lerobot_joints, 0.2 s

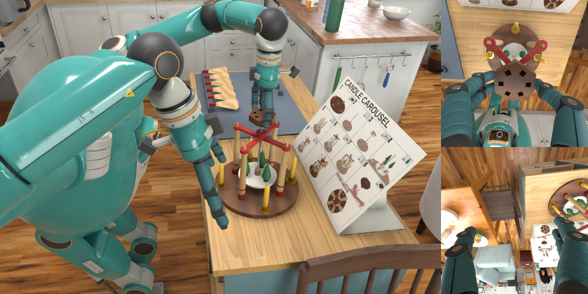R joints 97 127 -39 124 121 -93 -57, 334 -387 339, 34 0 -94, 0 100 0, 126, tips 0 -75 146, 12 74 147, -12 74 147. L joints 129 34 -74 77 -69 98 -14, 476 -43 265, -1 -1 -100, 5 -100 1, 60, tips 0 39 145, 12 -38 147, -12 -38 147. Torso joints 428. Base. Camera 304 -802 728, 7 80 -60, 100 -8 1
{"right_j1.pos": 96.6, "right_j2.pos": 127.1, "right_j3.pos": -39.4, "right_j4.pos": 124.3, "right_j5.pos": 121.3, "right_j6.pos": -92.6, "right_j7.pos": -57.0, "right_grip.pos": 100, "right_thumb_x.pos": 0.0, "right_thumb_y.pos": -74.9, "right_thumb_z.pos": 145.6, "right_index_x.pos": 11.5, "right_index_y.pos": 73.7, "right_index_z.pos": 146.7, "right_middle_x.pos": -11.5, "right_middle_y.pos": 73.6, "right_middle_z.pos": 146.7, "left_j1.pos": 129.4, "left_j2.pos": 33.6, "left_j3.pos": -74.4, "left_j4.pos": 76.7, "left_j5.pos": -69.1, "left_j6.pos": 98.3, "left_j7.pos": -13.6, "left_grip.pos": 47, "left_thumb_x.pos": 0.0, "left_thumb_y.pos": 38.9, "left_thumb_z.pos": 145.5, "left_index_x.pos": 11.5, "left_index_y.pos": -37.8, "left_index_z.pos": 146.7, "left_middle_x.pos": -11.5, "left_middle_y.pos": -37.8, "left_middle_z.pos": 146.6, "t1.pos": 427.9, "forward.pos": 0.0, "left.pos": 0.0, "turn_left.pos": 0.0}

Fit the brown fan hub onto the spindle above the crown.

{"right_j1.pos": 96.6, "right_j2.pos": 127.1, "right_j3.pos": -39.4, "right_j4.pos": 124.3, "right_j5.pos": 121.3, "right_j6.pos": -92.6, "right_j7.pos": -57.0, "right_grip.pos": 100, "right_thumb_x.pos": 0.0, "right_thumb_y.pos": -74.9, "right_thumb_z.pos": 145.6, "right_index_x.pos": 11.5, "right_index_y.pos": 73.6, "right_index_z.pos": 146.8, "right_middle_x.pos": -11.5, "right_middle_y.pos": 73.6, "right_middle_z.pos": 146.8, "left_j1.pos": 129.0, "left_j2.pos": 33.7, "left_j3.pos": -74.6, "left_j4.pos": 77.4, "left_j5.pos": -69.4, "left_j6.pos": 97.8, "left_j7.pos": -13.3, "left_grip.pos": 36, "left_thumb_x.pos": 0.0, "left_thumb_y.pos": 30.0, "left_thumb_z.pos": 143.8, "left_index_x.pos": 11.5, "left_index_y.pos": -30.2, "left_index_z.pos": 145.8, "left_middle_x.pos": -11.5, "left_middle_y.pos": -30.2, "left_middle_z.pos": 145.7, "t1.pos": 427.9, "forward.pos": 0.1, "left.pos": 0.1, "turn_left.pos": 0.0}
